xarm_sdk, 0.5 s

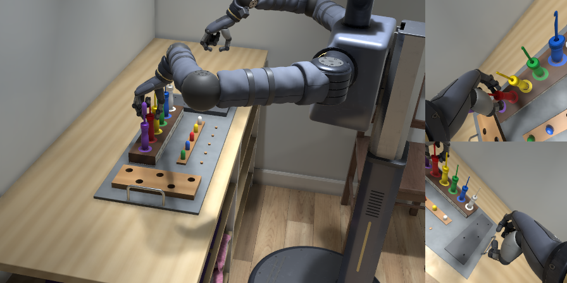R 539 -186 227, 0 0 -100, 92 40 0, 11, tips 17 28 106, 18 66 108, 6 44 74, -10 40 66, -21 39 59. L 586 209 139, -11 12 -99, -99 -10 9, 25, tips 15 -27 124, 24 -68 126, 6 -67 125, -10 -42 62, -22 -39 56. Base. Camera -101 1437 854, 31 -81 -50, -92 -39 5
right.set_servo_cartesian([538.8, -186.2, 227.1, -179.9, -0.2, 113.8])
right.set_gripper_position(100)
right.move_thumb(17.3, 28.3, 106.4)
right.move_index(17.8, 65.5, 107.8)
right.move_middle(6.4, 43.8, 74.4)
right.move_ring(-9.6, 40.3, 65.5)
right.move_little(-21.3, 39.2, 59.3)
left.set_servo_cartesian([586.4, 209.2, 138.5, 174.5, 7.7, -84.8])
left.set_gripper_position(221)
left.move_thumb(14.6, -27.3, 124.3)
left.move_index(24.2, -67.6, 125.7)
left.move_middle(6.4, -67.0, 125.1)
left.move_ring(-10.2, -41.7, 61.7)
left.move_little(-21.5, -39.3, 55.7)
base.move(0.0, 0.0, 0.0)

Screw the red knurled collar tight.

right.set_servo_cartesian([539.1, -186.7, 226.9, -179.9, -0.2, 113.8])
right.set_gripper_position(103)
right.move_thumb(17.3, 27.8, 106.3)
right.move_middle(6.4, 43.8, 74.5)
right.move_ring(-9.7, 40.3, 65.1)
right.move_little(-20.7, 39.0, 58.8)
left.set_servo_cartesian([587.1, 209.1, 138.6, 174.5, 8.2, -58.6])
left.set_gripper_position(228)
left.move_thumb(14.7, -26.3, 124.3)
left.move_index(24.1, -67.7, 125.7)
left.move_middle(6.5, -67.1, 125.0)
left.move_ring(-10.2, -40.4, 65.8)
left.move_little(-21.5, -39.3, 58.7)
